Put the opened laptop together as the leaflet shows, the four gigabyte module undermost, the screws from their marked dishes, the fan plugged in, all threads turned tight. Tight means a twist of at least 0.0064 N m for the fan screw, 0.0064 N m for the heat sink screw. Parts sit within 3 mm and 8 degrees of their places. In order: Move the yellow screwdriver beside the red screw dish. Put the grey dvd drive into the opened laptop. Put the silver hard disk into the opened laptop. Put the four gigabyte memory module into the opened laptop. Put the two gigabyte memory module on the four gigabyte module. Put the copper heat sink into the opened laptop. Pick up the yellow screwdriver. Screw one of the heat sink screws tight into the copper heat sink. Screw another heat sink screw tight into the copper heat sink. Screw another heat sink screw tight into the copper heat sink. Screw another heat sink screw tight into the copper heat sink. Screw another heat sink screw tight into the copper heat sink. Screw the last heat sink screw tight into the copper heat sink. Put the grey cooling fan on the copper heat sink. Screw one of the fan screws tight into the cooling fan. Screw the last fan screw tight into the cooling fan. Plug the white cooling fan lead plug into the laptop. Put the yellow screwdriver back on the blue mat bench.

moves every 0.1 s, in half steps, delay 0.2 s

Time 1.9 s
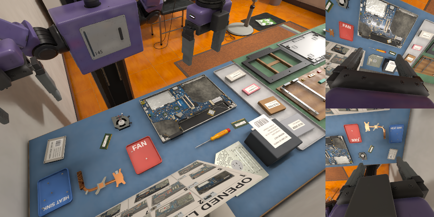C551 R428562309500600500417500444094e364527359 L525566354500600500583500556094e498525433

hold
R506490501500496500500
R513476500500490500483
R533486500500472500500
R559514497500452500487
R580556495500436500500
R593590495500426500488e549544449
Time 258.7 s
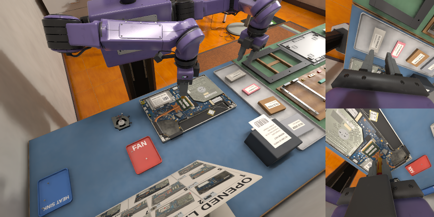C551 R515611363500600500503500400016e431552363 L587615411500600500564500423034e589582491

R500508503500578500500e500476510
R500504503500624500500e502458519
R500504503500644500500
R500504503500652500500e508446532
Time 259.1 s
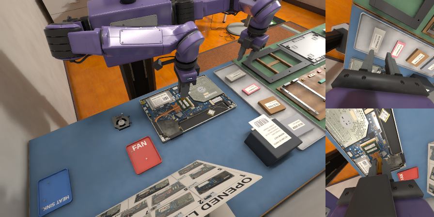C551 R515612362500600500517500401016e431554362 L587615411500600500564500423034e589582491

R501504502500654500500
R501504502500656500500e514448540
R501504502500656500500
R500506500500656500500e517452545
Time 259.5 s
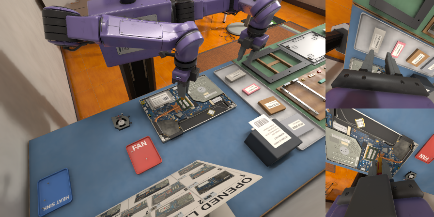C551 R515612363500600500444500417016e432546366 L587615411500600500564500423034e589582491

R500504500500656500500
R502504499500656500500e521458550
R502504499500656500500
R502504499500656500500
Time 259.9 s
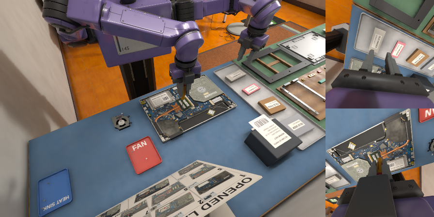C551 R515612363500600500401500483016e434538373 L587615411500600500564500423034e589582491

R502504499500648500500e528468555
R502504499500610500500
R502504499500566500500
hold
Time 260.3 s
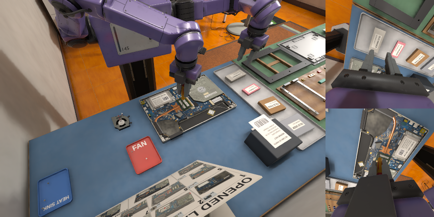C551 R515612363500600500420500560016e438532382 L587615411500600500564500423034e589582491

hold
R500504500500504500500
hold
hold
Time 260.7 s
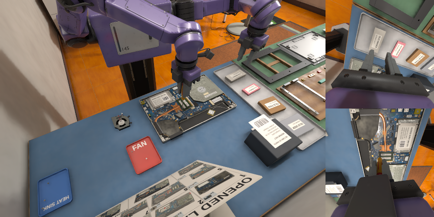C551 R516612363500600500440500580016e439531385 L587615411500600500564500423034e589582491

hold
hold
hold
R492488496500498500500
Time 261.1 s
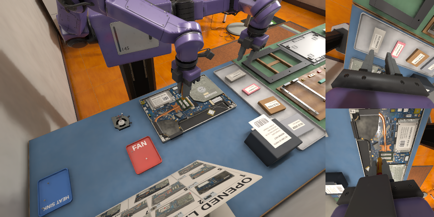C551 R516613363500600500441500580016e439530385 L587615411500600500564500423034e589582491

R480472488500496500500
R451460470500492500500
R418458450500486500500
R383466429500480500500e396474468
R359472415501474502500e377482460
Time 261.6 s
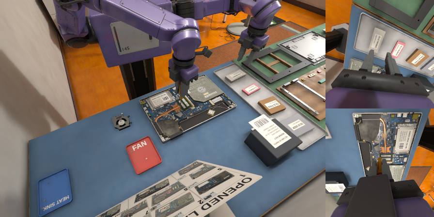C551 R512609360500600500439500579016e437529385 L587615411500600500564501423034e589582491

R346480408501472502500e365492458
R339486403501472502500e365500464
R336490402501472502500e365510471
R336492402498470501500e369518476
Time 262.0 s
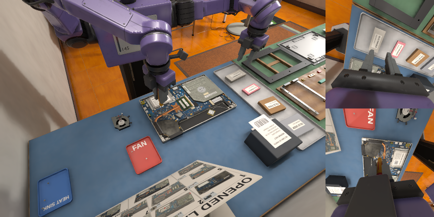C551 R491605348501600500429500570016e420525380 L587615411500600500564500423034e589582491

R334496402500470503500e373528481
R335498401498470501500e378534484
R334500402500470503500e386540488
R335502401500470503500e394546492
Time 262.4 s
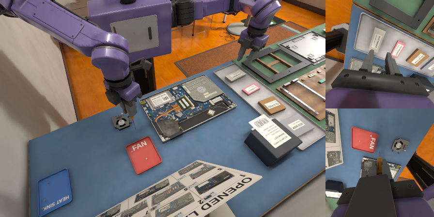C551 R467603333501600500419501559016e399527375 L587615411500600500564500423034e589582491

R332504400500470503500e404550491
R334506399501470502500e414554494
R334508399501472502500e425554495
R335510401498472501500e438554493
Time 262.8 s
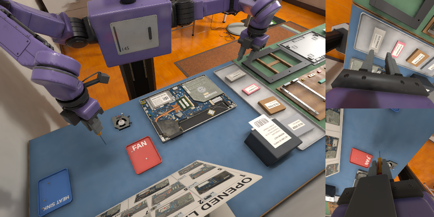C551 R442603318500600500411500545016e382534374 L587615411500600500564500423034e589582491

R336514402498472501500e450554491
R342516406498472501500e462552487
R360520416500476503500e475550484
R382524430500480503500e486542483
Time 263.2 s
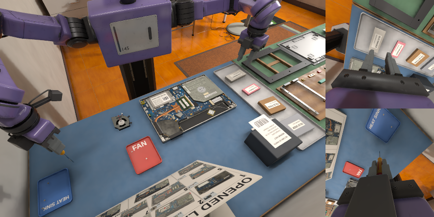C551 R417605303501600500405501531016e371542373 L587615411500600500564500423034e589582491

R418530450500486503500
R449530471
R476524486
R489514493
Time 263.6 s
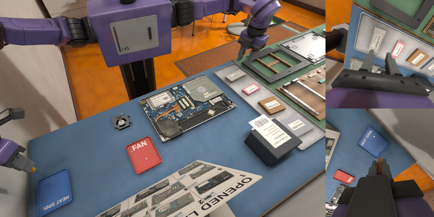C551 R400609293500600501402500521016e368549370 L587615411500600500564500423034e589582491

hold
hold
hold
hold
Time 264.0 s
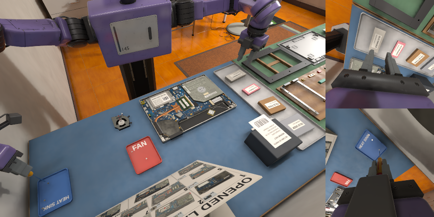C551 R398611291500600500402500520016e368551369 L587615411500600500564500423034e589582491

R501508502
R503516500499498498500
R502520499
R500520497
R499512498500500500500
R500504500
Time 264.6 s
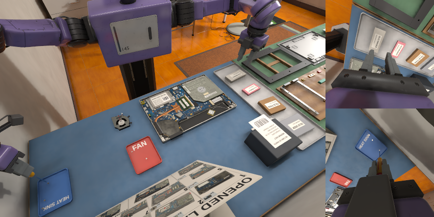C551 R398613291500600500402500520016e367551369 L587615411500600500564500423034e589582491

R505484503500492500500
R513466510500480500500
R530458522500454500500
R548460538500424500500
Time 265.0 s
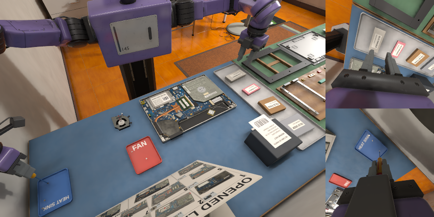C551 R398614291500600500402500519016e368552369 L587615411500600500564500423034e589582491

R569466552500392500500e486498511
R584472564501370502500e485506507
R593478569500356500500
R595482573500350500500
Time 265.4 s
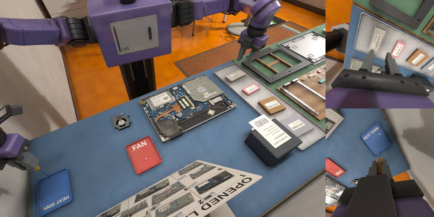C551 R404608296500600500401500486016e366550371 L587615411500600500564500423034e589582491

R597486574502346499500
R597488574503346500500e507510489
R598488573501344502500e513512484
R598490573500346500500e518514481
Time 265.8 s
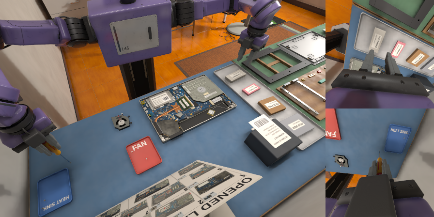C551 R419605306500600500439500421016e365551371 L587615411500600500564500423034e589582491

R598492573500346500500e524512479
R599494574502346499500e530510476
R601494573502344499500e537510473
R601494573502344499500e543510471
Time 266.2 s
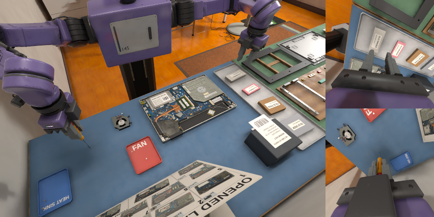C551 R434603317500600500516500401016e367553369 L587615411500600500564500423034e589582491

R602496575502344499500e551514468
R602496575500346500500e555516467
R602498575502346499500e562518466
R602498575500346500500e570522466
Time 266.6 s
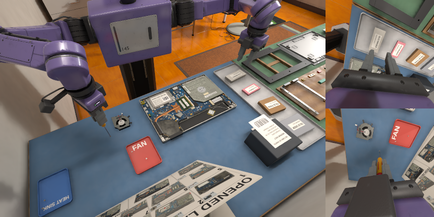C551 R449603329499600500584501445016e374554364 L587615411500600500564500423034e589582491

R601500576502346499500e575526466
R601502576502344499500e581532467
R601502576502344499500e588536469
R602504578502344499500e593540473
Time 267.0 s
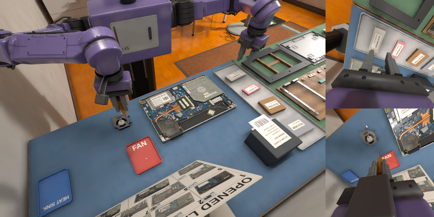C551 R465602340499600500597501524016e384557359 L587615411500600500564500423034e589582491

R602506578502346499500e599544478
R600508579502346499500e606550483
R599510577502348499500e609554490
R596512577500350497500e610558497
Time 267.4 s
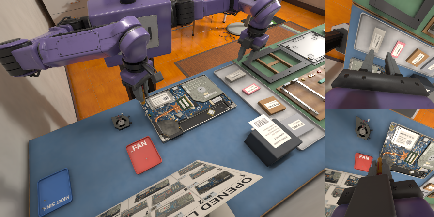C551 R480603352499600500548500588016e398562354 L587615411500600500564500423034e589582491

R588514570500360497500e605560504
R578518561499376498500e597560510
R561522549500402500500
R544528537500428500500
